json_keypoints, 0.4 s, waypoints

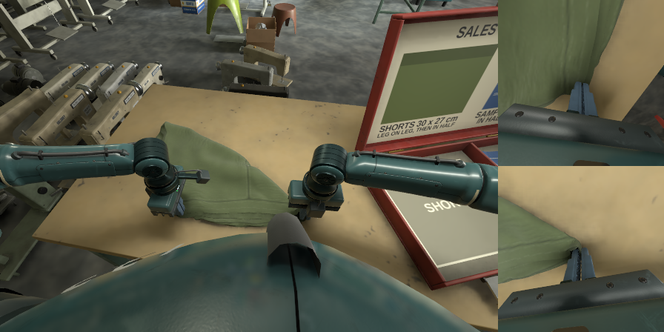R 381 -97 25, 1 1 -100, 6 -100 -1, 4. L 351 229 22, 0 -1 -100, -100 -4 0, 2. Base. Head 8 52. Camera 104 10 556, 61 9 -79, 14 -99 0
{"right": {"points": [378.9, -97.8, 144.7, 380.0, -84.7, 24.8, 381.4, -109.1, 24.7]}, "left": {"points": [350.3, 230.1, 142.0, 339.6, 228.8, 22.0, 361.4, 229.6, 22.0]}, "base": [0.0, 0.0, 0.000], "head": [0.139, 0.905]}

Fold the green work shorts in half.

{"right": {"points": [379.6, -98.0, 154.9, 378.5, -87.1, 35.0, 382.1, -106.8, 34.8]}, "left": {"points": [350.8, 230.8, 152.0, 340.6, 229.6, 32.1, 360.9, 230.4, 32.0]}, "base": [0.0, -0.3, 0.000]}
